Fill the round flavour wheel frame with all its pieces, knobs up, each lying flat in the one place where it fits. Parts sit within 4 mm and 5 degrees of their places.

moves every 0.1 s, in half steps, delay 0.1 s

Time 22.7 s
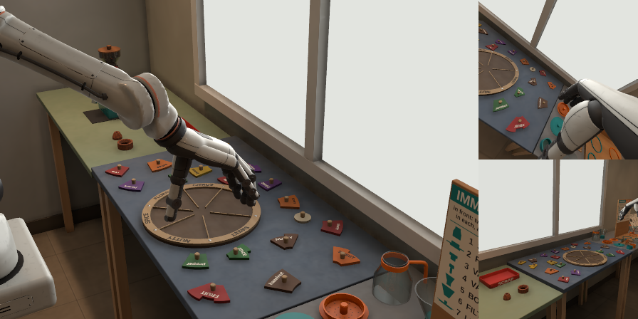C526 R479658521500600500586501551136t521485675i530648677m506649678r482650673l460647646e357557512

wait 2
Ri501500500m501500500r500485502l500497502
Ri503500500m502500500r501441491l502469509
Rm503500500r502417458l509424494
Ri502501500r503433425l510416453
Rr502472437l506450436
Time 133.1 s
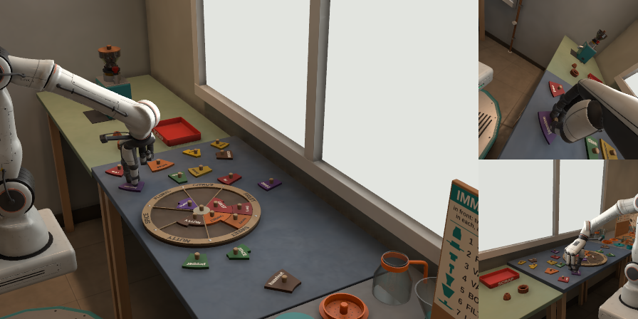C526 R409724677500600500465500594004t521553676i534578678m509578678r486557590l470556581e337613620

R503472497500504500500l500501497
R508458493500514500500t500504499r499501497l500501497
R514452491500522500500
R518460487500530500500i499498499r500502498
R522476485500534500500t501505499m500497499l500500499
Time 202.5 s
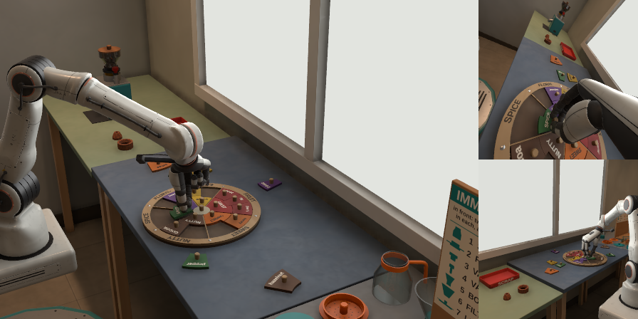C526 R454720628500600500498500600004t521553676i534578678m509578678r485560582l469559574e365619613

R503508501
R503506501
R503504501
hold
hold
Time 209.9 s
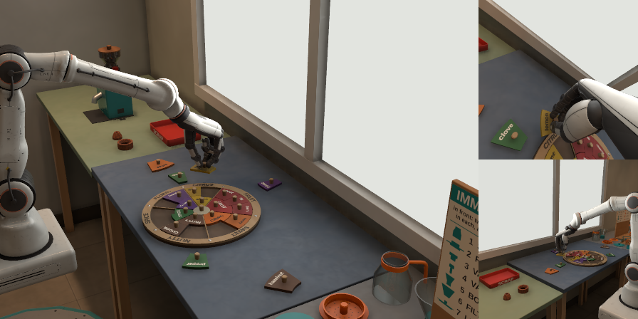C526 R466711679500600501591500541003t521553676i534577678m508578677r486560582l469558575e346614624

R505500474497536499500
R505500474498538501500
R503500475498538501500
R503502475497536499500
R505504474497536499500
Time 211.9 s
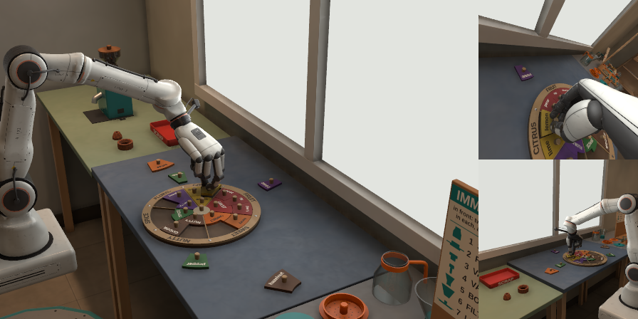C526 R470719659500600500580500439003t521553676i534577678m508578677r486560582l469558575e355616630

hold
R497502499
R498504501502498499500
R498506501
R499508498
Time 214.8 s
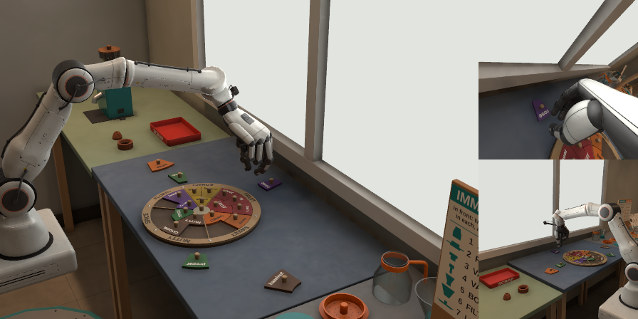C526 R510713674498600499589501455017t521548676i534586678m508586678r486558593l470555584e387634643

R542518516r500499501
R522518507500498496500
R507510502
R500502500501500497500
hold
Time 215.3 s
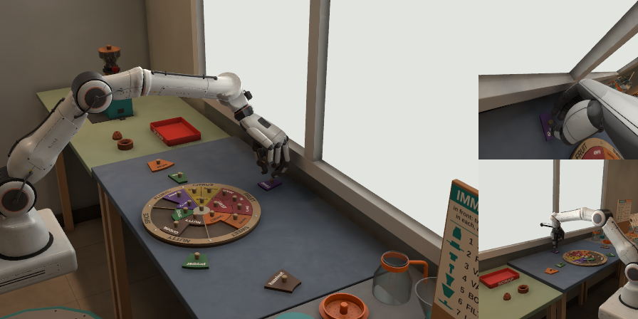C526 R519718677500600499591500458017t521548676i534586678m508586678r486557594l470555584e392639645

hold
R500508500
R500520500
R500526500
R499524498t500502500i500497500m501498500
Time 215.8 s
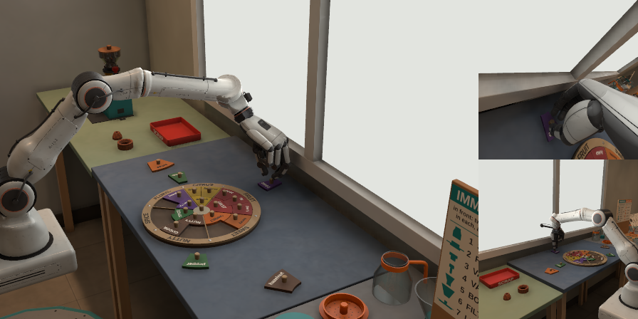C526 R519721677500600500591500458017t521548676i534586678m508586678r486557594l470555584e393640645

R499516498t500504500i500495500m501496500
R499510498t500504500i500495500m500496500
R499504498t500504500i500495500m500495500
Rt500504500i500495500m500495500
R497500499t500504500i500494500m500495500
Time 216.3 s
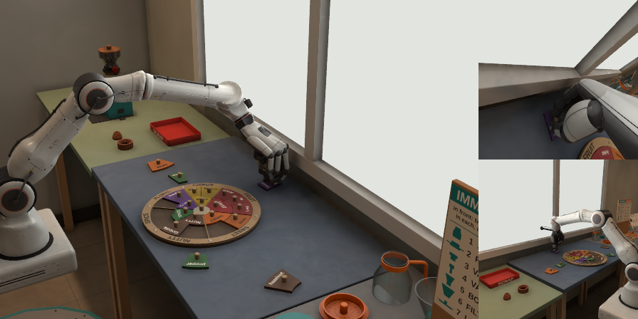C526 R519725677500600500591500458007t522552677i534579678m509580678r486557594l470555584e393640645

Rt500501499i500499499m500499499
Rt500505498i499498498m500498498r500500498l501500499
Rt500506498r500500496l501501496
R498498501i499497499r500500496
R497486499m499497499r500500496l501501496
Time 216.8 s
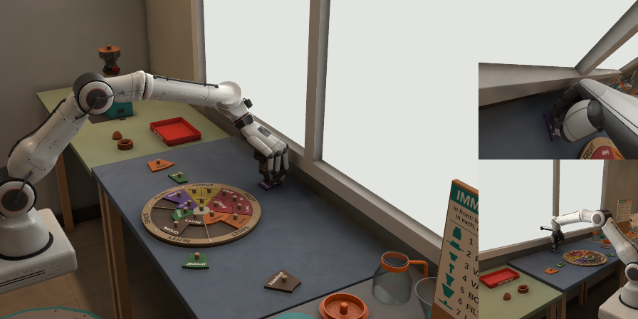C526 R519725677500600500591500458004t522553676i534578678m509579678r486557591l470556581e393640645

R495472498r500500496l500501497
R486452492500504500500r500501496l500501497
R472442487500510500500r500501496l500501497
R446452476500518500500
R423470465500526500500r499501497l500501497
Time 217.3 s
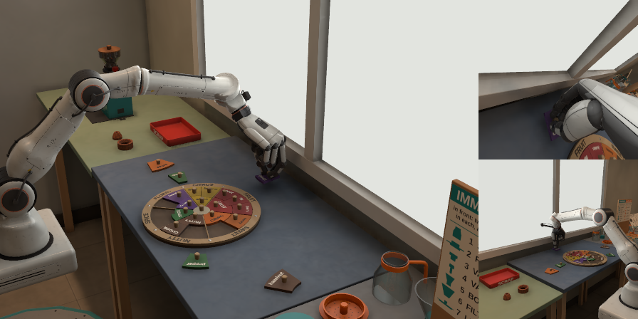C526 R515714676501600500589499454003t522554676i534577678m508579678r486558584l470558576e387634643

R410480460500530500500
R408482460499532503500
R410486460499532503500r500502499
R410490460499532503500
R404492457500534504500
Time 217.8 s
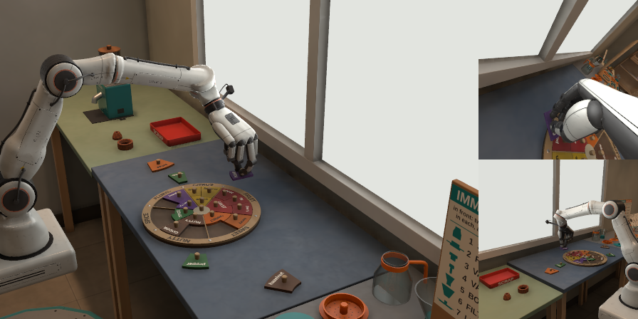C526 R491710665502600501572499431003t522554676i534577678m508579678r486560582l469558574e370623637

R406496457500534504500
R409502458498532505500
R407508458498532505500
R405512459499532503500
R407514458499532503500
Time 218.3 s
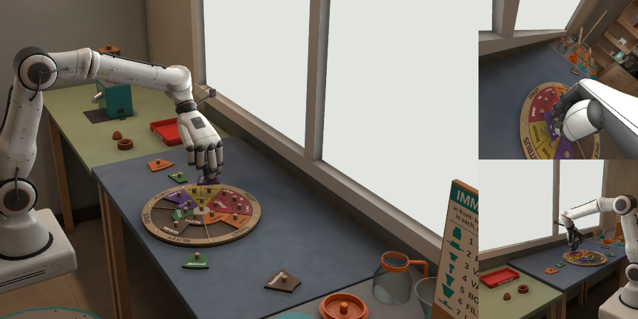C526 R466710654502600501548500412003t522554676i534577678m508579678r486560582l469558574e356617631

R407514458500534504500
R412516459500532504500
R424520465500526504500
R441524473497520503500
R465526486497512503500
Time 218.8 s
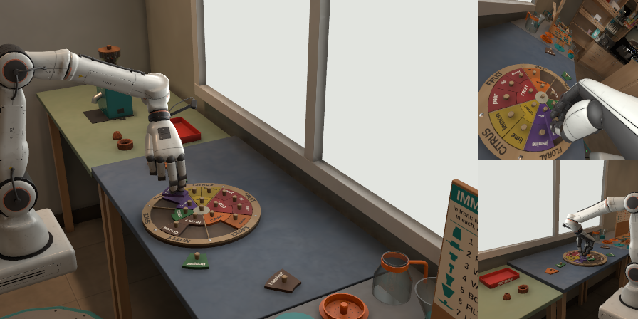C526 R444715644501600501522501403003t522554676i534577678m508579678r486560582l469558574e346614625

R485524493499506503500
R495514498
hold
hold
hold
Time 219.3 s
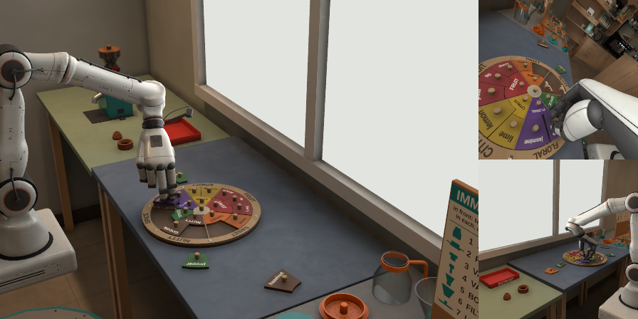C526 R440719643501600500518500402003t522554676i534577678m508579678r486560582l469558574e346614626

R502502499499496503500
R502506499499490503500
R500508500
R498508501
R500508500
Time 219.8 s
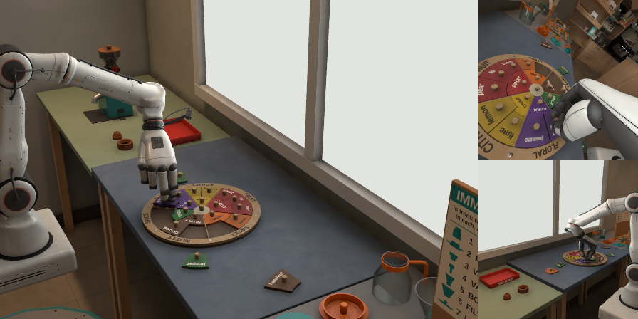C526 R441720643499600499523500403003t522554676i534577678m508579678r486560582l469558574e347614626

R499508498
R499508498
R499506498
hold
hold
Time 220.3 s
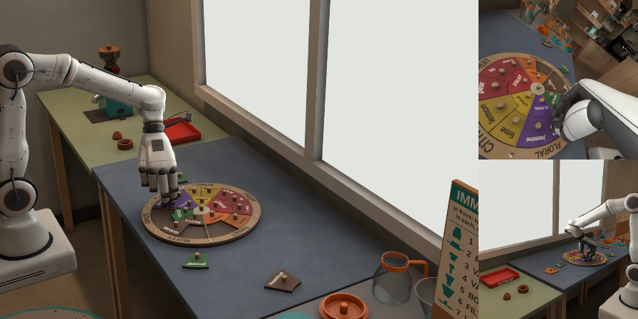C526 R441722643499600499523500403003t522554676i534577678m508579678r486560582l469558574e347615626

Rt499504499i499499500m500498499
R498502501t500501500i500499500m500499500
Rt500499500i500501500m500501500
Rt500498500m500501500
R499500498t500497500i500502500m500502500
R499496498t500497500i500503500m500502500
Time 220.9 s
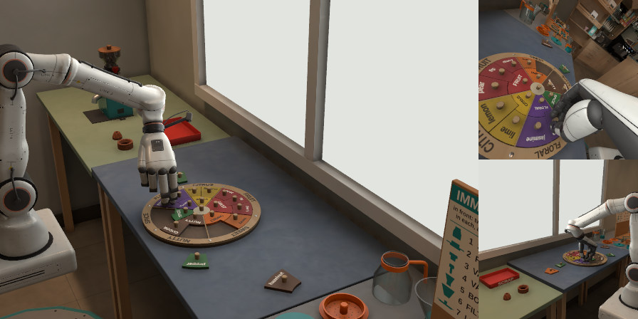C526 R441722643499600499523500403006t521553676i534579678m508581678r486560582l469558574e347615626

R498486501t500495500i500505500m500504500
R500474506500498500500t500497500i500505500r500499503l500499502
R501462519500490500500m500503500r500500505
R503456535500484500500r500500505l501498507
R502464557500478500500t500499500i500501500r500501505
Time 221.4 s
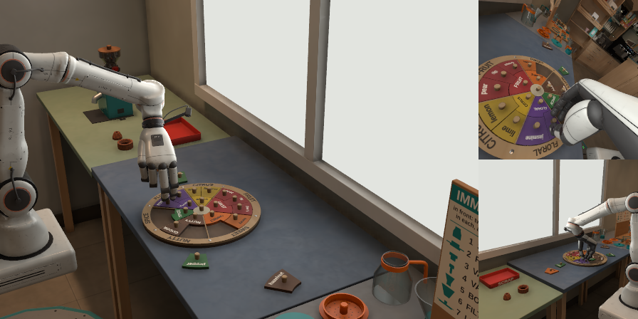C526 R441716646499600499527500404016t521548676i534585678m508585678r486560585l469557576e345614625

R504480573502472499500r500500503l500500504
R507490579502468499500r500500503l500500502
R507492581502466499500l500500503
R505496581502466499500r500499502
R505502581502468499500
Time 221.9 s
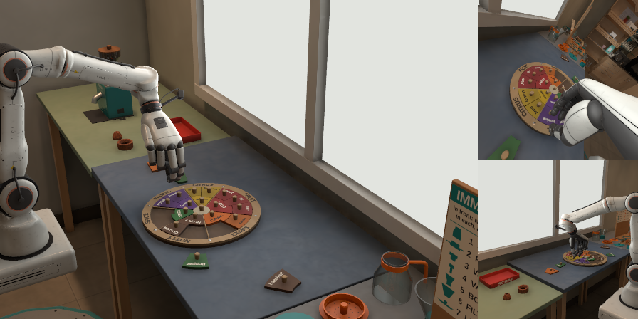C526 R442711666500600499552499415017t521547676i534586678m508586678r486560591l469556583e346615629

R507508579502468499500r500499501l501499501
R506510577502468499500r500499501
R504514567504472499500r500499501
R504518554504478500500r500499501
R502520533503486501500r500499501
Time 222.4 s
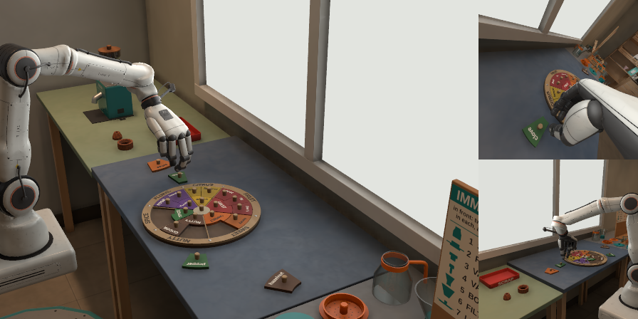C526 R444714686500600499574499432017t521547676i534586678m508586678r486558593l470555585e349616634

R502518516502492499500
R501510504
hold
hold
hold
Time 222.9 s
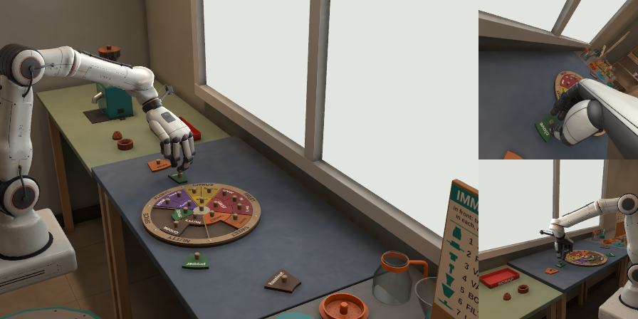C526 R444718690500600499577500436017t521547676i534586678m508586678r486557593l470555585e350616636

R499510498
R499520498
R499524498
R497522499t500501500i500498500m500497500
R499516498t500504500i500495500m500495500
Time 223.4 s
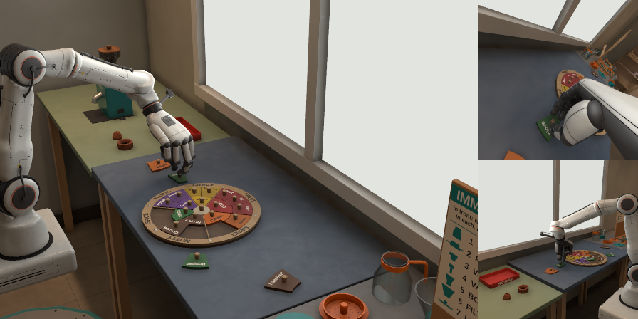C526 R444722690500600499577500436017t521547676i534585678m508586678r486557593l470555585e351617637

R499510498m501495500
R499506498t500503500i500495500m501495500
Rt500503500i500495500m500495500
Ri500495500m500494500
Rt500499500i500499500m500499499
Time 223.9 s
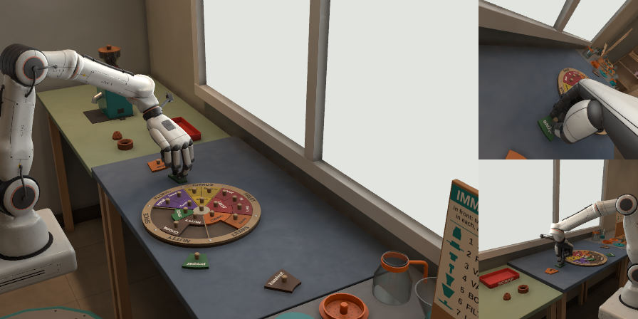C526 R444724690500600500577500436005t521551676i534578678m509578678r486557593l470555585e351617637

Rt500503499i499499499m500499499r500500499l500500499
Rt500507498i499498499m499498499r500500496l501500496
R499498498
R499486496i499497499m500497499r500500496l501501496
R500470494500496500500i499496499r500500496l501501496
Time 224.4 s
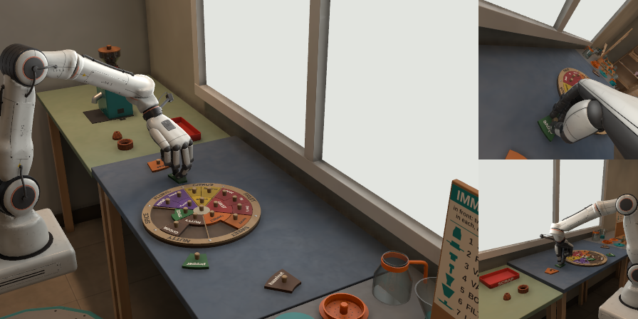C526 R444723690500600500577500436003t521553676i534578678m509576678r486557589l470555580e351617637

R502452484502490499500r500500496
R504444471502484499500r500501496l500501497
R504456455500474500500
R505476447500466500500r499501497l500501498
R505488440500466500500
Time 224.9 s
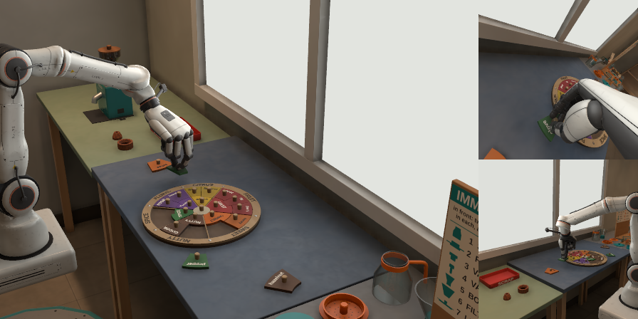C526 R445713681500600500588500453003t521552676i534578678m509576678r486558584l470557576e342614625

R504488437499466498500r499502498l500501498
R499488436499464498500
R498490434499464498500
R496494433499464498500
R494498434500466500500
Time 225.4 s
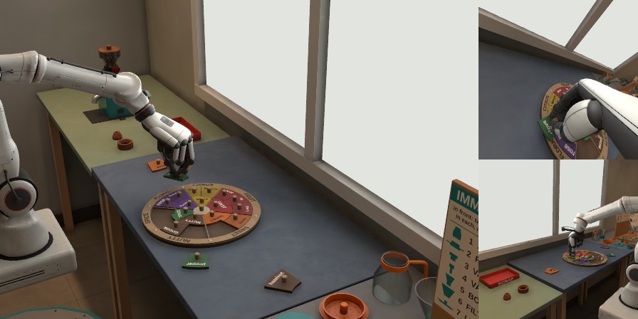C526 R445711664500600500599500485003t521552676i534578678m509576678r486560582l469558574e327614614

R492500435500466500500
R491504437500468500500
R489506444500472500500
R489506449499474498500
R488504451499474498500
